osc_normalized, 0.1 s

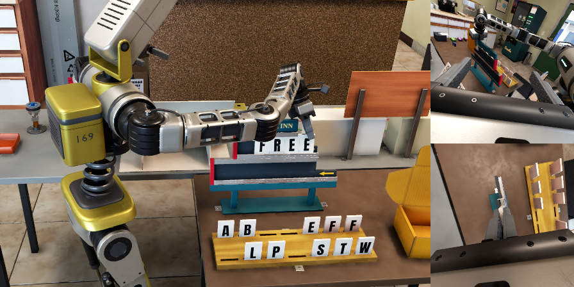R 619 -177 1060, 24 -32 -92, -39 -90 21, 6. L 269 242 1222, 38 -92 -7, -92 -39 8, 110. Base. Camera -347 -1195 1804, 45 74 -50, 87 -50 4

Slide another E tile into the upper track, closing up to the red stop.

[-0.011, 0.008, 0.000, 0.006, -0.004, -0.006, 1.00, 0.000, 0.000, 0.000, 0.000, 0.000, 0.000, -1.00, 0.000, 0.000, 0.000]
